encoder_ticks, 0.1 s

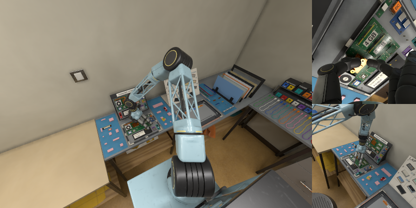R joints 27 60 42 109 -64 46 -164, 649 38 25, -9 -7 -99, -77 -63 12, 13, tips 0 -19 158, 30 123 159, 0 17 160, -30 124 157. Torso joints 563. Base. Camera 12 168 935, 62 -30 -72, -44 -90 0
2359,2735,2532,3289,1325,2574,182,13,0,-19,158,30,123,159,0,17,160,-30,124,157,563,0,0,2048

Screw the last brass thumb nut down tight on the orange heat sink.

2358,2735,2531,3289,1326,2574,186,12,0,-19,158,30,125,156,0,15,160,-30,124,157,563,0,0,2048
